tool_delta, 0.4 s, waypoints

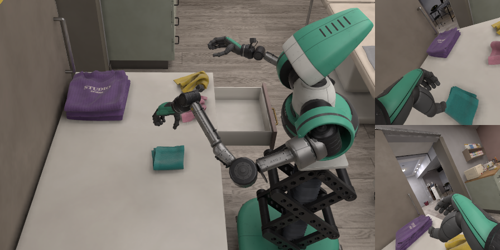R 131 1079 1745, -92 27 -27, -36 -36 86, 45, tips 15 17 124, 21 76 126, 4 77 125, -13 77 122, -27 80 110. L -67 1130 1268, -3 100 3, 82 4 -57, 44, tips 15 -18 124, 21 -76 125, 4 -76 125, -12 -77 122, -28 -78 109. Base. Camera 2139, 1 67 74, 100 -1 0

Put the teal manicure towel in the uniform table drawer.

R464451541551452462499t500500500m500500500r500500500 L500500500500500500501t500500500m500500500r500500500l500500500 B500500500
